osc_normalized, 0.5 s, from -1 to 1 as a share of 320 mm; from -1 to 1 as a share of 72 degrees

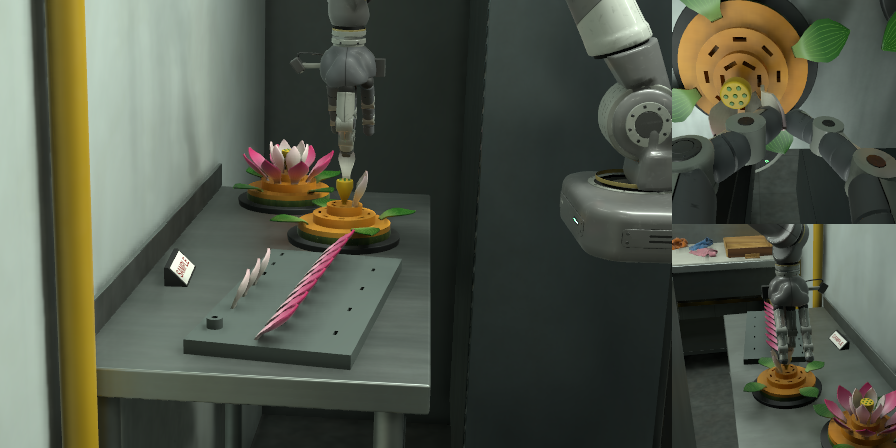R 521 -241 170, -1 -5 -100, -8 -100 5, 0, tips 0 -13 176, 30 111 168, 0 10 179, -30 108 169. Base. Camera 497 1747 527, 2 -97 -25, -100 -3 2

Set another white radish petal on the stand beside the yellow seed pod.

[0.001, 0.010, -0.055, -0.004, -0.002, 0.003, 1.00, 0.000, 0.000, 0.000, 0.000, 0.000, 0.000, 0.000, 0.000, 0.000, 0.000, 0.000, 0.000, 0.000, 0.000, 0.000]
